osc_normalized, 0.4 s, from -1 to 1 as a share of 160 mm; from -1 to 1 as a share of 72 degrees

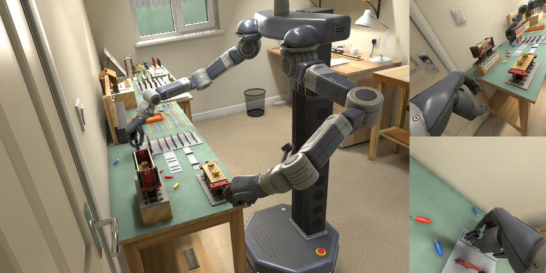R 678 -226 70, 0 0 -100, 100 1 0, 5, tips 15 33 124, 16 63 125, 6 43 74, -10 40 66, -21 39 59. L 431 468 142, 5 -40 -92, -83 49 -25, 29, tips 16 -24 124, 23 -69 125, 6 -69 125, -10 -40 66, -22 -39 59. Base. Camera 692 1175 719, -22 -87 -43, -95 29 -11

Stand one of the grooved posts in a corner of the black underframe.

[0.000, 0.000, 0.000, 0.000, 0.000, 0.000, 0.99, 0.000, 0.021, -0.004, 0.000, -0.022, -0.004, 0.006, -0.001, -0.005, 0.000, 0.000, 0.000, 0.000, 0.000, 0.000, 0.000, 0.000, 0.000, 0.000, 0.000, 0.000, 0.39, 0.000, 0.000, 0.000, 0.000, 0.000, 0.000, 0.000, 0.000, 0.000, 0.000, 0.000, 0.000, 0.000, 0.000, 0.000, 0.000, 0.000, 0.000]
